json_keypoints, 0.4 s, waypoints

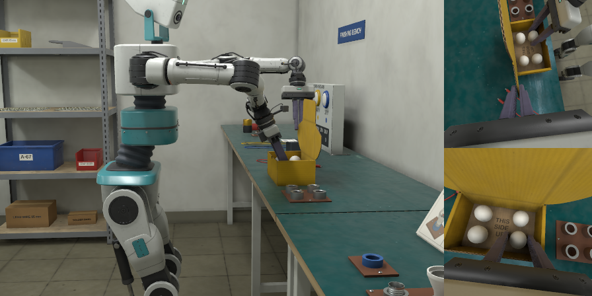R 531 -37 59, 42 1 -91, 2 -100 0, 54. L 619 174 181, 0 -26 -97, -100 -2 1, 9. Base. Camera 215 -1751 393, 5 99 -15, 100 -5 0
{"right": {"points": [480.4, -38.0, 168.0, 530.7, -0.4, 59.3, 532.0, -74.0, 59.3]}, "left": {"points": [619.6, 205.4, 296.6, 605.1, 174.1, 180.8, 633.9, 174.6, 180.6]}, "base": [0.0, 0.0, 0.000]}

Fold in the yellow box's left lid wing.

{"right": {"points": [479.4, -38.0, 175.9, 529.7, -0.3, 67.2, 531.0, -73.9, 67.2]}, "left": {"points": [619.5, 205.5, 296.8, 609.5, 174.2, 181.0, 629.5, 174.6, 180.9]}}
